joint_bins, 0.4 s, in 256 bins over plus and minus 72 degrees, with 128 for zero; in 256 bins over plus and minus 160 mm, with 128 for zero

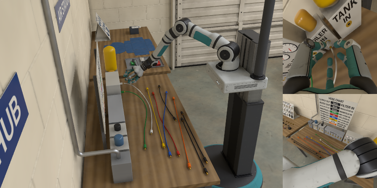R joints 43 63 82 -68 -35 -137, 705 -420 99, 83 -5 -55, -54 10 -83, 46, tips 0 -30 147, 30 -10 147, 18 25 147, -18 25 147, -29 -9 146. Torso joints 774. Base. Camera 805 1659 1118, -9 -87 -49, -99 13 -5

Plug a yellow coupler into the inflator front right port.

120 107 149 162 162 128 71 128 128 128 127 128 128 127 128 128 128 128 128 129 128 128 128 128 128 128
